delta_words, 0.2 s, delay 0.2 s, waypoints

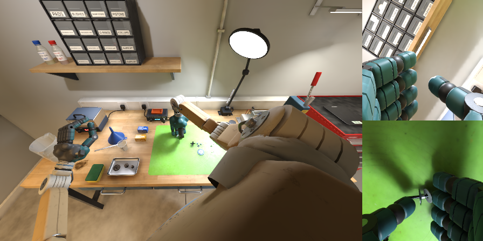R -9 692 555, 2 99 -12, -22 12 97, 24, tips 0 -25 179, 43 25 183, 14 25 183, -14 25 183, -43 25 183. L -480 445 417, 9 -32 94, 51 83 23, 16, tips 0 23 180, 43 -19 183, 14 -19 183, -14 -19 183, -43 -19 183. Camera 731, 0 70 71, 100 0 0

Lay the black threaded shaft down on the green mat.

R down 2 away 2 tipnear 2 close 15t500511497i500495499m500495499r500495499l500495499 L right 0 tipaway 0t500501500i500501500m500500500r500501500l500501500
